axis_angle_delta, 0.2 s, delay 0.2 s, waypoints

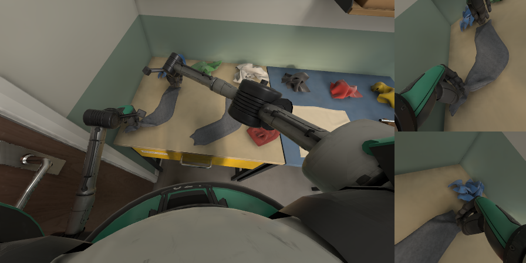R 657 42 814, 1 0 -100, 100 7 1, 0, tips 15 47 120, 21 55 125, 4 53 124, -13 51 122, -28 54 109. L 447 218 811, 0 -1 -100, -100 -6 0, 0, tips 16 -44 121, 20 -58 125, 4 -57 124, -13 -53 122, -28 -55 109. Base. Head -8 57. Camera 103 -9 1321, 46 -7 -88, -13 -99 1

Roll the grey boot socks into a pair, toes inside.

right position: -0.2 -0.3 1.6; rotation: 0.09 0.59 -0.81 0.5; thumb: 0.0 -0.6 0.4; index: 0.0 -0.3 0.1; middle: 0.0 -0.3 0.2; ring: 0.0 -0.5 0.0; little: 0.0 -0.4 0.0
left position: 0.1 -1.1 1.7; rotation: -0.30 -0.53 -0.80 0.9; thumb: 0.1 -1.2 -0.5; index: 0.0 1.1 -0.4; middle: 0.0 0.3 -0.1; ring: 0.0 0.0 0.0; little: 0.0 -0.1 0.0
base: 0.0 0.0 0.0
